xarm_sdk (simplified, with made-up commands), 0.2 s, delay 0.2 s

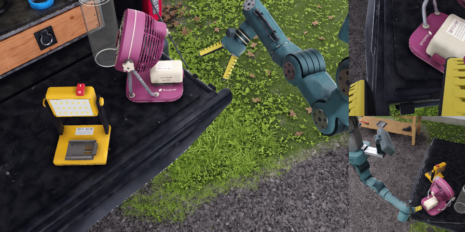R 471 -42 110, 18 76 -63, 94 6 34, 92. Base. Camera -96 629 929, 47 -40 -78, -67 -75 -1
arm.set_servo_cartesian([471.5, -41.5, 110.0, 151.4, -44.5, 114.8])
arm.set_gripper_position(849)
base.move(0.0, 0.0, 0.0)

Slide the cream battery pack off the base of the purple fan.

arm.set_servo_cartesian([496.4, -30.0, 108.2, 153.1, -54.9, 99.3])
base.move(-0.3, 0.0, 0.0)
